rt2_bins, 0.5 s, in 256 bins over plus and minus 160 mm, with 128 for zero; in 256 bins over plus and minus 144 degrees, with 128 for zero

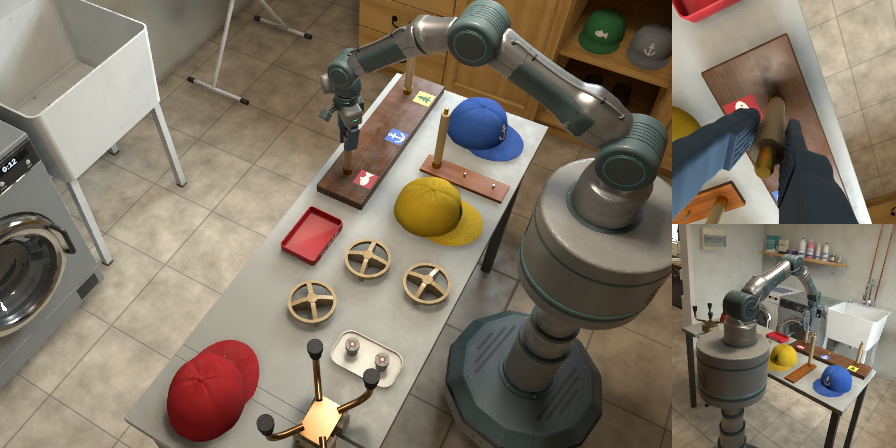R 698 160 155, -1 0 -100, 89 -45 0, 24. Base. Camera -143 1102 1422, 41 -44 -80, -73 -68 0

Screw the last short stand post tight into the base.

0 126 125 128 128 128 109 255 128 128 128
